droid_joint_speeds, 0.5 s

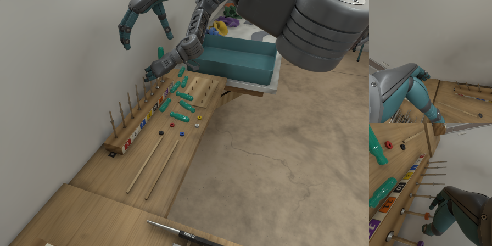R joints 5 61 -49 127 -22 -68 27, 443 -312 130, 40 -65 -64, 86 52 1, 28, tips 15 17 124, 16 76 126, 6 43 73, -10 40 65. L joints 91 23 -78 108 58 -96 79, 514 -7 422, 0 0 -100, -100 0 0, 96, tips 15 12 123, 21 -106 124, 4 -106 125, -13 -107 122. Torso joints 616. Base. Camera 669 602 667, -30 -70 -65, -92 39 0

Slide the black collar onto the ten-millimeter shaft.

[0.03, -0.21, -0.07, 0.04, -0.08, -0.20, -0.12, 0.71, 0.000, 0.000, 0.000, -0.002, 0.000, -0.002, 0.000, 0.000, 0.000, 0.000, 0.000, 0.002, 0.00, 0.00, 0.00, 0.00, 0.00, 0.00, 0.00, 0.00, 0.000, 0.000, 0.000, 0.000, 0.000, 0.000, 0.000, 0.000, 0.000, 0.000, 0.000, 0.000, 0.000, 0.000, 0.000, 0.000]
